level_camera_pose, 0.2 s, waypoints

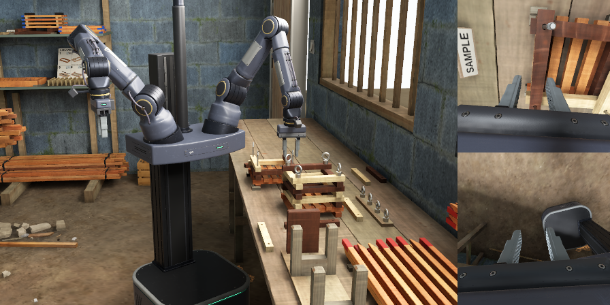R -437 388 1673, 0 100 0, -43 0 90, 38. L 252 556 1986, 0 100 0, -100 0 -8, 38. Base. Camera 670, 0 27 96, 100 1 0
R391597668500600500457500590038 L563639746500600500400500492038 B500500500

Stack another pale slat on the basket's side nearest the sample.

L573636747500600500400500492038
